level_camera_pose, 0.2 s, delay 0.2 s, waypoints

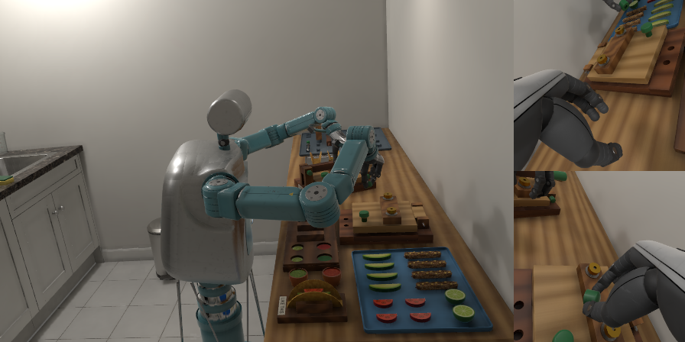R 306 547 1415, -15 98 16, 76 1 65, 5, tips 15 34 124, 15 64 125, 7 45 63. L 276 579 1713, -7 99 -13, -67 5 74, 43, tips 15 -18 124, 24 -76 125, 6 -76 125. Base. Camera 734, -3 31 95, 99 11 0
R577637604485598516576501565005t500500500i500500500m500500500 L569645678493599487433505574043t500500500i500500500m500500500 B500500500

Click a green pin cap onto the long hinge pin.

R592637591474587542594514530000t502511497i501489497 L589652663489593466413508548043t500501500
